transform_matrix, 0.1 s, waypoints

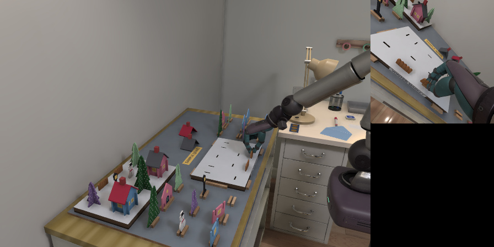R 448 -36 64, 7 -6 -100, 99 12 7, 0, tips 16 38 124, 24 53 125, 7 51 125, -10 43 56, -22 42 51. Base. Camera 282 1044 631, 36 -85 -39, -92 -39 0
matrix: -0.120 0.990 0.075 0.448 0.991 0.124 -0.055 -0.036 -0.064 0.068 -0.996 0.064; gripper: 0.000; thumb: 0.016 0.038 0.124; index: 0.024 0.053 0.125; middle: 0.007 0.051 0.125; ring: -0.010 0.043 0.056; little: -0.022 0.042 0.051
base: 0.000 0.000 0.000

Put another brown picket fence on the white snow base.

matrix: -0.109 0.992 0.068 0.448 0.992 0.113 -0.051 -0.036 -0.058 0.062 -0.996 0.061; thumb: 0.016 0.054 0.118; index: 0.022 0.046 0.122; middle: 0.006 0.042 0.120; ring: -0.010 0.044 0.056
